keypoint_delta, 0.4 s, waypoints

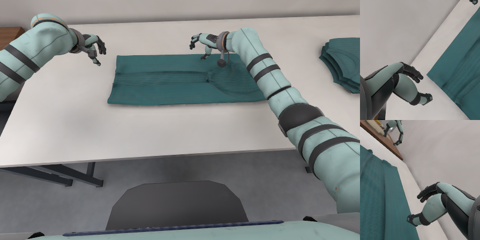R 73 476 557, -30 92 27, -70 -40 59, 44, tips 13 11 104, 17 68 106, 4 67 105. L -284 444 490, 1 100 9, -12 9 -99, 40, tips 13 -13 104, 18 -65 105, 4 -66 105. Base. Head -3 56. Camera 1373, 1 88 47, 100 -1 0

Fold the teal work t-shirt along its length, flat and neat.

R469441443535502471525528456t500502500i500497500m500499501 L500500500500500496501500504t500500500i500500500m500500500
